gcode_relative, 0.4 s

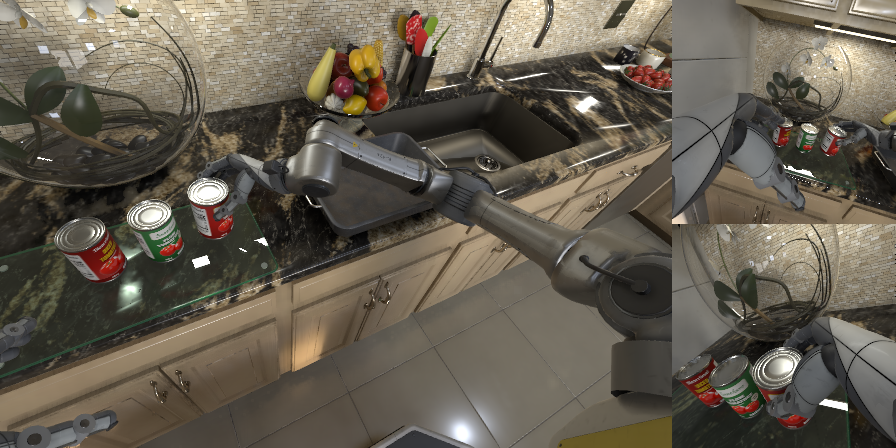R 760 -323 118, 56 56 -61, 75 -66 8, 68, tips 12 8 134, 25 92 135, 6 92 135, -11 89 132. L 672 38 258, -8 -75 -65, -95 26 -18, 104, tips 9 10 133, 25 -112 135, 6 -113 135, -11 -113 131. Camera 431 53 619, 12 -63 -77, -94 -31 11

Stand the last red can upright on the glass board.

T1 G91 G1 X0.6 Y-0.7 Z-19.6 A0.0 B0.0 C0.0 S55.5
T1 M100 (thumb) -1.0 -40.2 7.0
T1 M100 (index) 2.6 21.2 2.1
T1 M100 (middle) -0.4 12.4 1.9
T1 M100 (ring) 0.1 5.9 0.3
T2 G91 G1 X0.0 Y-0.1 Z0.0
